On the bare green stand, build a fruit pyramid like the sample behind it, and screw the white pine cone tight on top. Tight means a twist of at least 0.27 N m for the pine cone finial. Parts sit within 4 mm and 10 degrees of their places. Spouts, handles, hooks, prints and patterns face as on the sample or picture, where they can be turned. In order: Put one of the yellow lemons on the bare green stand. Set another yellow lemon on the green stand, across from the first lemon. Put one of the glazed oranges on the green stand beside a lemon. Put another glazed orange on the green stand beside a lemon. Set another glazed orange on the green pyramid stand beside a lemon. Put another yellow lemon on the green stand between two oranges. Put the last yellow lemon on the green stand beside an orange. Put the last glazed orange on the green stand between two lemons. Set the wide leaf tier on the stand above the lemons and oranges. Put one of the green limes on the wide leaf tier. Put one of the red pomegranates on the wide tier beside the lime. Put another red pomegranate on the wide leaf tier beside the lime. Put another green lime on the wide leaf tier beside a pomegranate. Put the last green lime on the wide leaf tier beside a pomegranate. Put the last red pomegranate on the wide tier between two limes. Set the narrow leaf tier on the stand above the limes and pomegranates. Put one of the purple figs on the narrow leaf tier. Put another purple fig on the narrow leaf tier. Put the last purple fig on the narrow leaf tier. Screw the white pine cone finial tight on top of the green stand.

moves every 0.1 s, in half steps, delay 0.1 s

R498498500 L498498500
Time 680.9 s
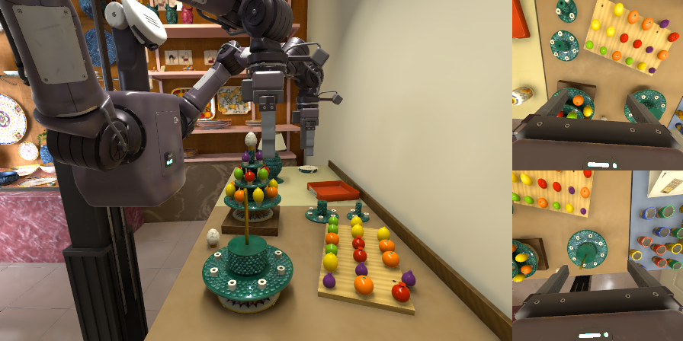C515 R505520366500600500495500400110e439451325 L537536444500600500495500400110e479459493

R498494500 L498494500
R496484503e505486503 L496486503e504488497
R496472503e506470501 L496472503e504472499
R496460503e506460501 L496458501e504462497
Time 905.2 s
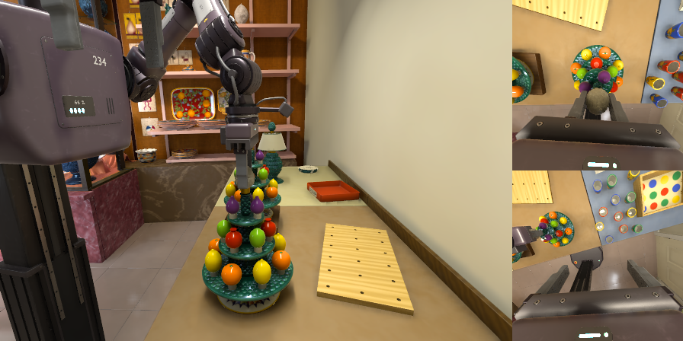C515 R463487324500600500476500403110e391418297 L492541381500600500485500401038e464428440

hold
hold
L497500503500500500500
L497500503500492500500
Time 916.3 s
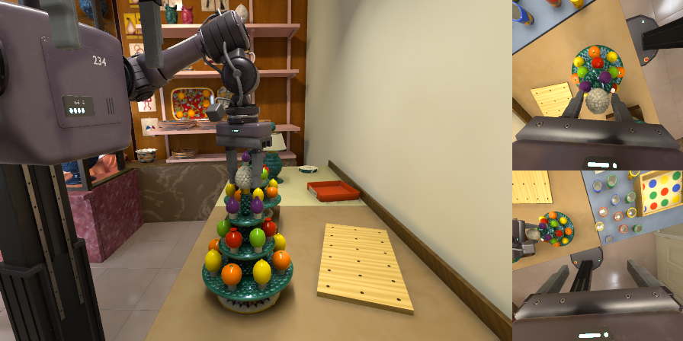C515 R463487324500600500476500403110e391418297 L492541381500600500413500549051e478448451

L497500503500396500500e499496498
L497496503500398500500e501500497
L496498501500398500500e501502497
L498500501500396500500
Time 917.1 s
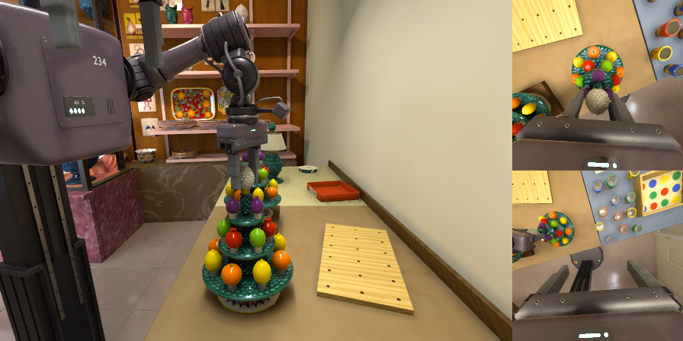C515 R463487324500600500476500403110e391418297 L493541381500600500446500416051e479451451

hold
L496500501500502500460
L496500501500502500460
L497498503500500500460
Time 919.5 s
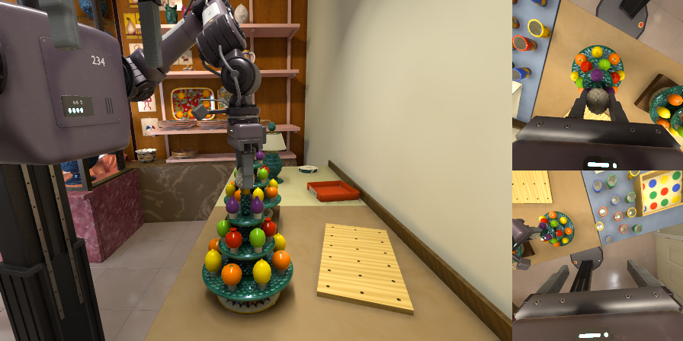C515 R463487324500600500476500403110e392418297 L492541381500600500475500597038e471436445

hold
hold
L499516503500538500500
L499516503500576500500e500500489
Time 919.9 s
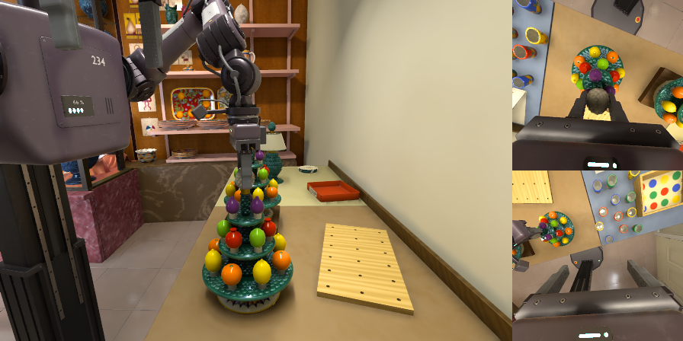C515 R463487324500600500476500403110e392418297 L492541381500600500480500598038e471435445

L499516503500590500500e501502491
L499516503500584500500e504506494
L498516501499552498500e507510495
L498516501499518498500
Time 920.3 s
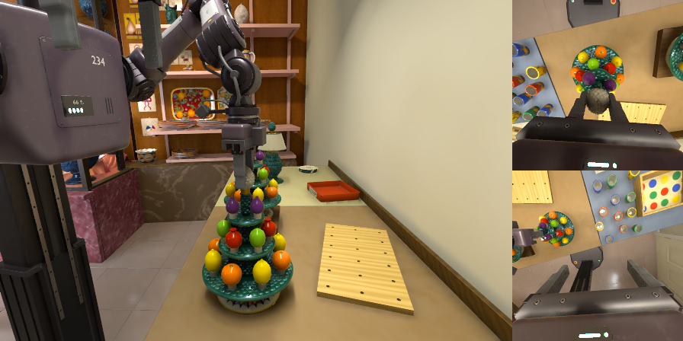C515 R463487324500600500476500403110e391418297 L492541381500600500532500595038e470434444

L499516503500504500500
hold
hold
L498516501500538500500e507512497
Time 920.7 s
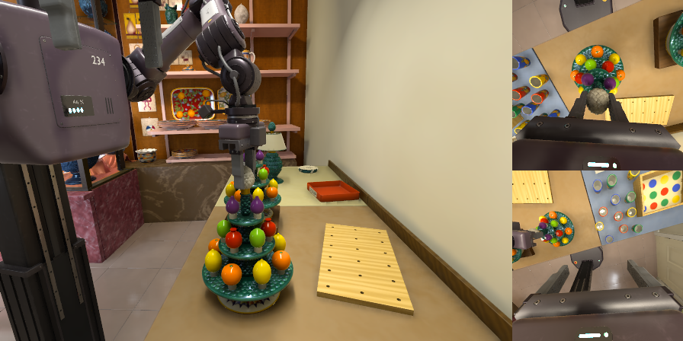C515 R463487324500600500476500403110e391418297 L492542381500600500546500589038e470434444

L498516501500576500500e504508494
L498516501500590500500e503504492
L498516501500586500500e507508495
L498516501500554500500
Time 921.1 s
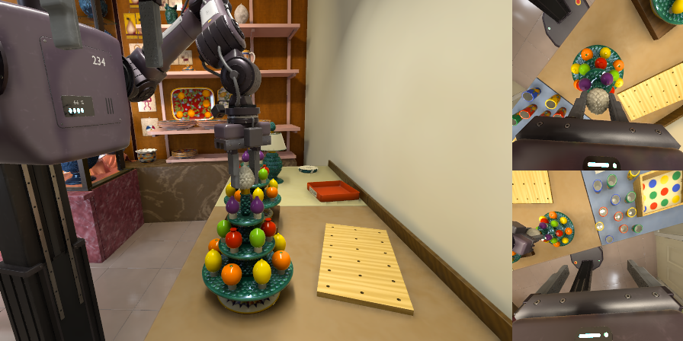C515 R463487324500600500476500403110e391418297 L492542381500600500584500554038e470434444

hold
L498516501500504500500
hold
L498516501500508500500
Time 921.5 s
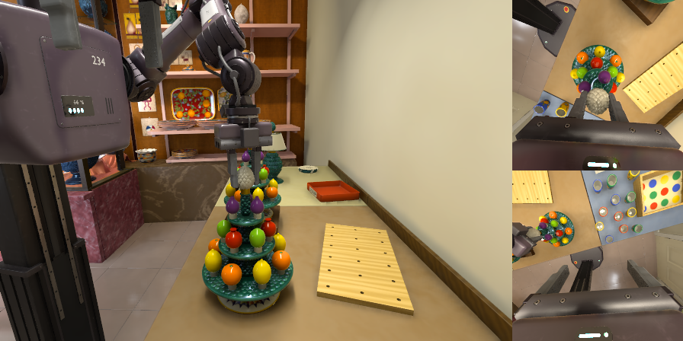C515 R463487324500600500476500403110e391418297 L492542381500600500592500540038e470434444

L498516501500538500500e504506494
L498516501500572500500e507508495
L498516501500588500500e507508495
L498516501500584500500e507510497
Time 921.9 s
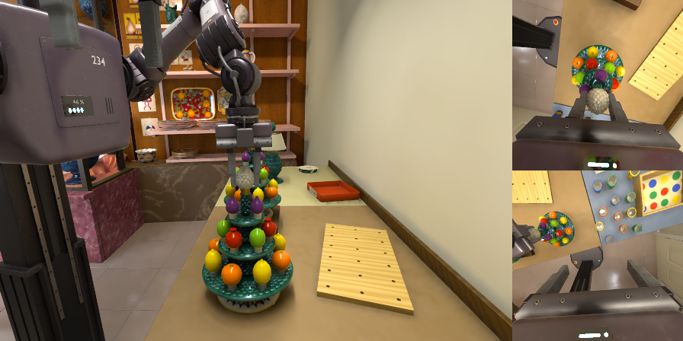C515 R463487324500600500476500403110e391418297 L492542381500600500600500504038e470434444

L498516501500554500500e507510497
hold
L498516501500504500500
hold
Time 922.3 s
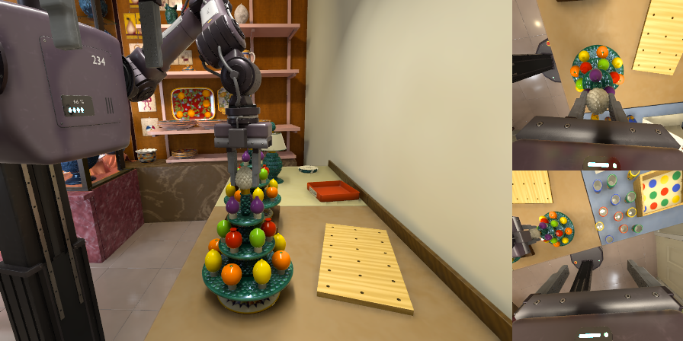C515 R463487324500600500476500403110e391418297 L492542381500600500596500473038e470434444

L498516501500508500500
L498516501500538500500
L498516501500572500500e505508496
L498516501500588500500e508512499
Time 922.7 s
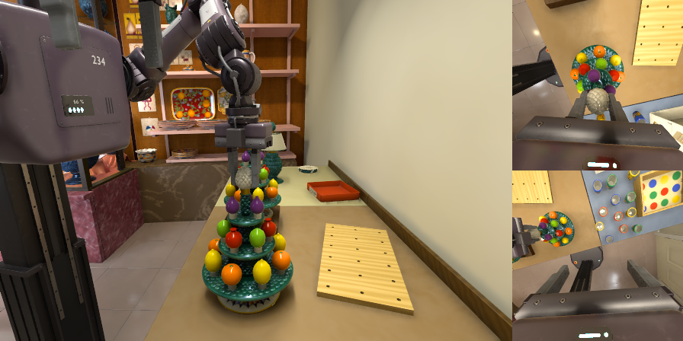C515 R463487324500600500476500403110e391418297 L492542381500600500589500454038e469433443

L498516501500586500500e508512499
L498516501500554500500
hold
hold
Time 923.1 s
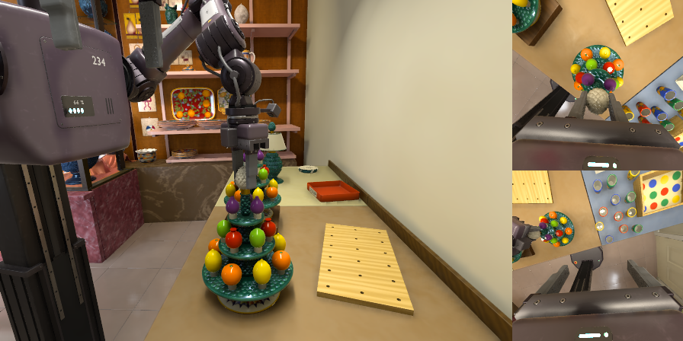C515 R463487324500600500476500403110e391418297 L492542381500600500557500418038e470434444

hold
L498516501500540500500
L498516501500578500500
L498516501500590500500
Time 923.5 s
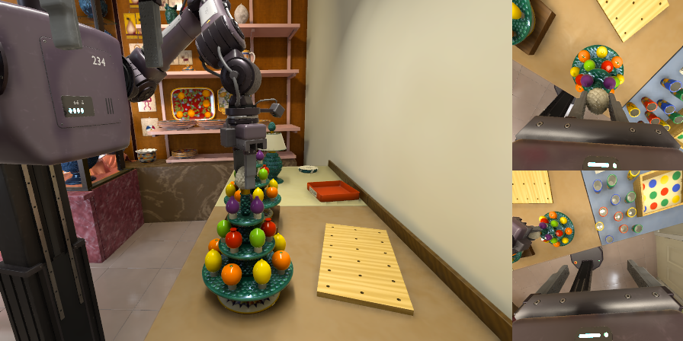C515 R463487324500600500476500403110e391418297 L492542381500600500540500408038e469433443

L498516501500584500500
L498516501500554500500
hold
L498516501500506500500
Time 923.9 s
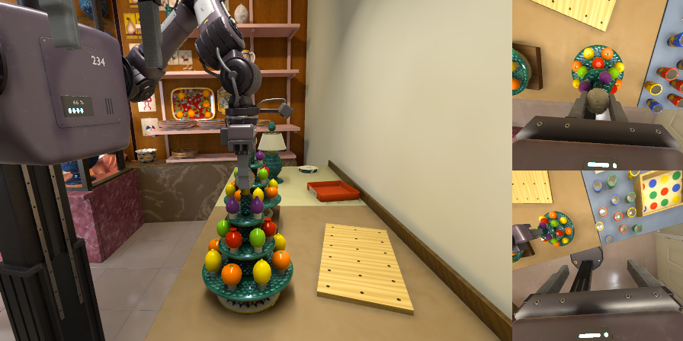C515 R463487324500600500476500403110e391418297 L492542381500600500494500400038e466430441

hold
L498516501500504500514
L498508501
L498500501500496500500
L498498501500458500500
L498498501500416500500
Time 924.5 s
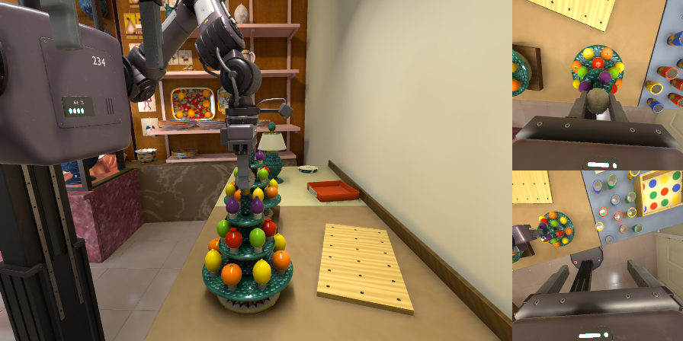C515 R463487324500600500476500403110e391418297 L492542381500600500494500400038e466430441

L495498504500396500500
L495500504500400500500
L497500503500438500500
hold
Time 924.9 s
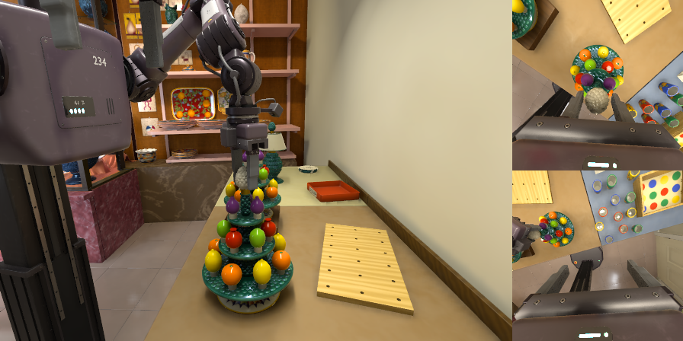C515 R463487324500600500476500403110e391418297 L493541381500600500560500420052e470435445

hold
L499500503499500498460
L497500503499500498460
L497498503500500500460
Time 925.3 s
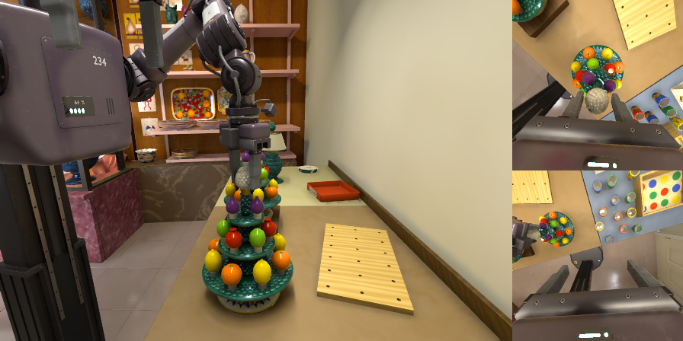C515 R463487324500600500476500403110e391418297 L493542381500600500567500426052e471435445

hold
hold
L499500503500500500460
L499502503
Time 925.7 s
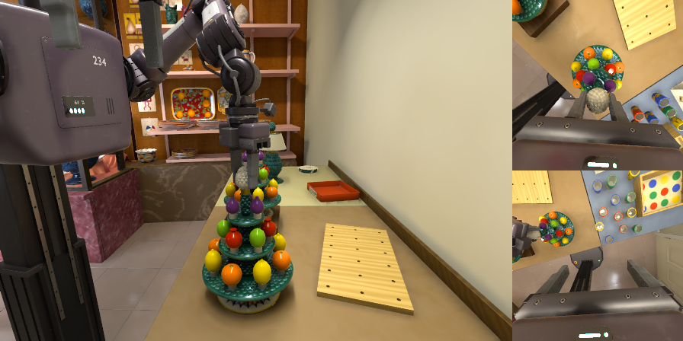C515 R463487324500600500476500403110e391418297 L492541381500600500567500426039e470435445

L499508503
L498516501500504500500
L499518503500524500500
L499518503500542500500
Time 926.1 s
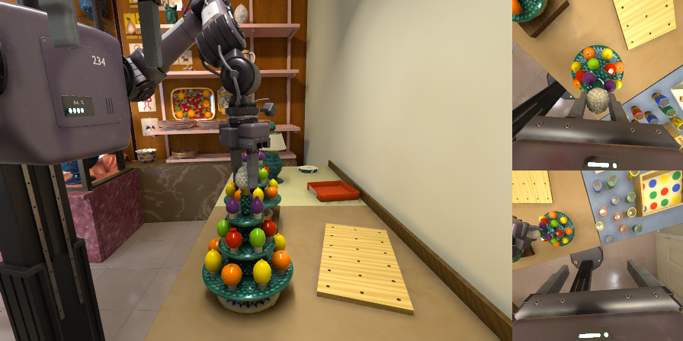C515 R463487324500600500476500403110e391418297 L492541381500600500566500424039e471435445

L499518503500534500500
hold
hold
hold
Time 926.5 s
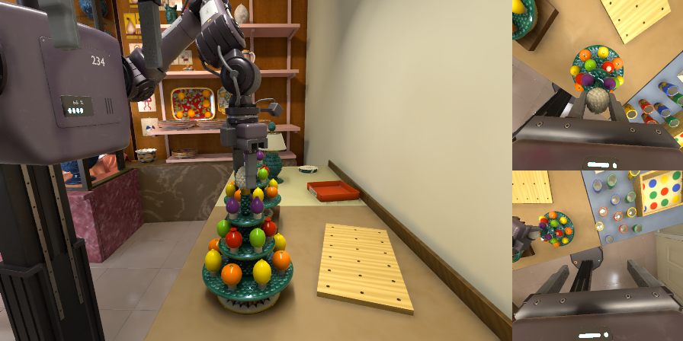C515 R463487324500600500476500403110e391418297 L492541381500600500552500415039e470434444

L497510503
L496502501500506500521
L496500501
hold
L496500501
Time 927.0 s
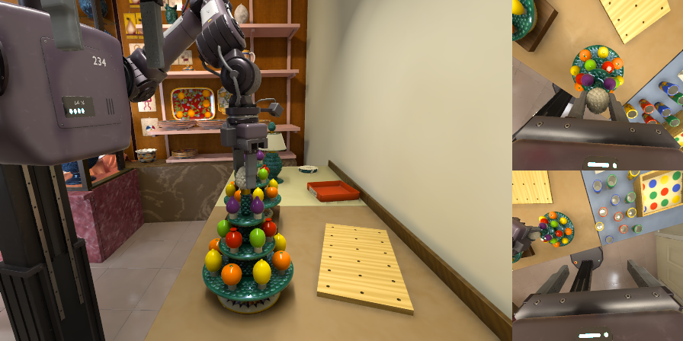C515 R463487324500600500476500403110e391418297 L493541381500600500551500414039e469434444

hold
hold
L497496503500500500520e497494497
L499474503
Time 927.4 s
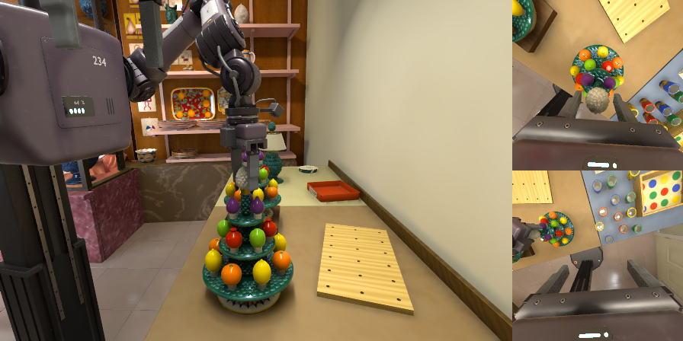C515 R463487324500600500476500403110e391418297 L492542381500600500550500413060e469434444

L497448503
L493432514
L484432530
L470448555
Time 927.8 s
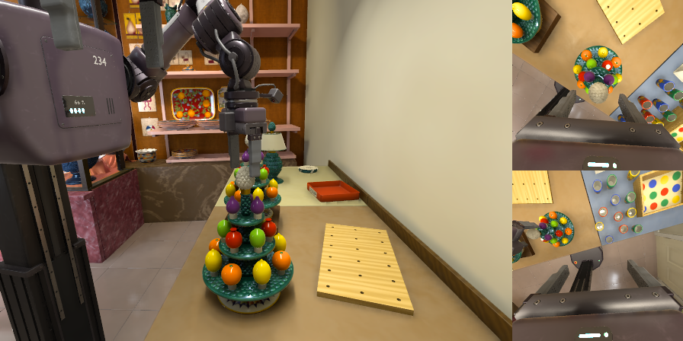C515 R463487324500600500476500403110e391418297 L492532382500600501550500414080e465429447

L459470581
L452486592e478500592
L455494589e485514592
L464498568e489516569
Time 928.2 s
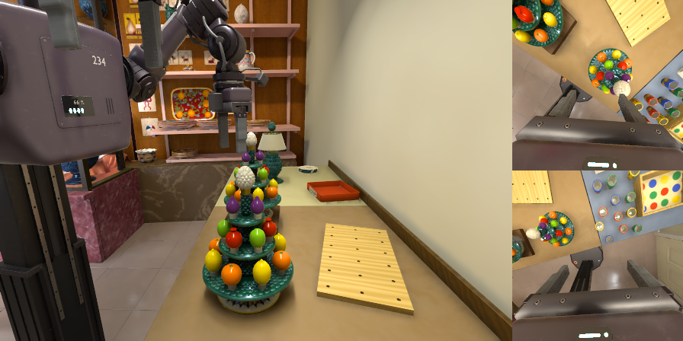C515 R463487324500600500476500403110e391418297 L484524397500600500550500414080e459425464

L475500544e494516545
L487500520e502512521
Le503504503
hold
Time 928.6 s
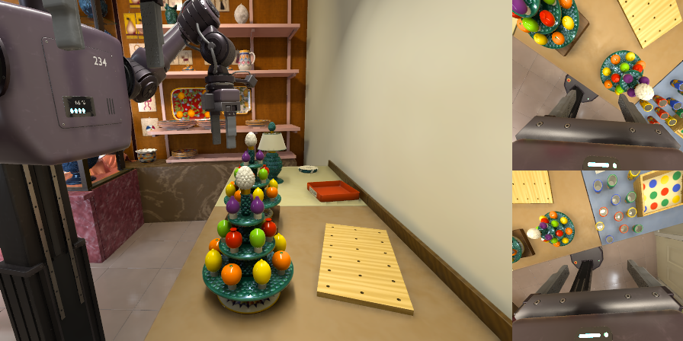C515 R463487325500600500476500403110e391418297 L479524408500600500550500414080e457428476

L498500501500500500500
hold
hold
hold
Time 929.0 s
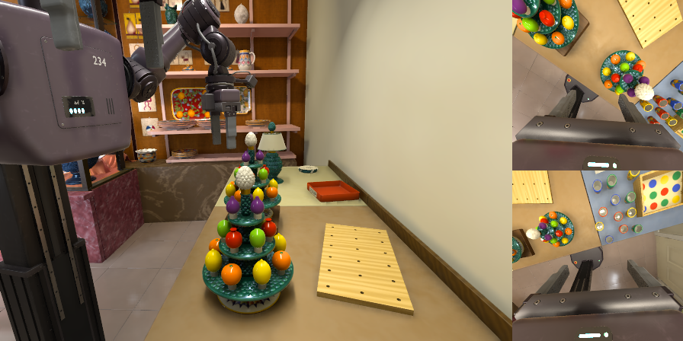C515 R463487324500600500476500403110e391418297 L479524408500600500550500414080e457428477

hold
hold
hold
hold
hold
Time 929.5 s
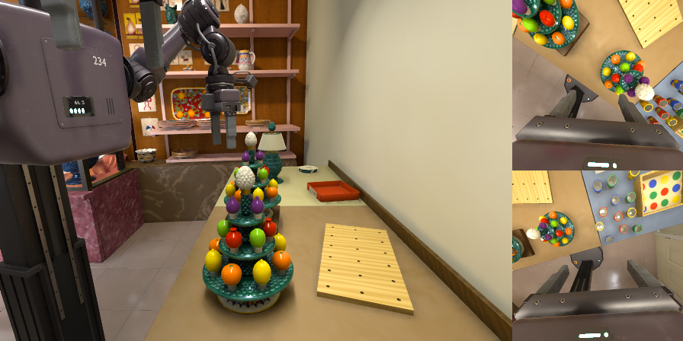C515 R463487324500600500476500403110e391418297 L479524408500600500550500414080e457428476

hold
hold
hold
hold
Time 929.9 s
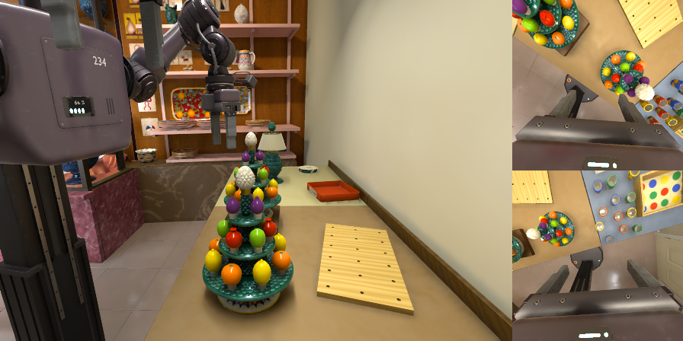C515 R463487324500600500476500403110e391418297 L479524408500600500550500414080e457428476

hold
hold
hold
hold
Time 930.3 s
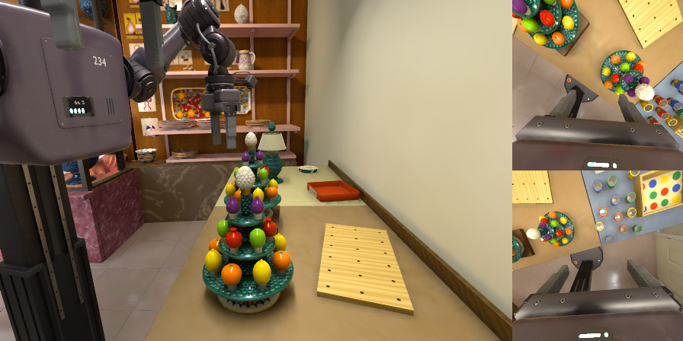C515 R463487324500600500476500403110e391418297 L479524408500600500550500414080e457428476

done
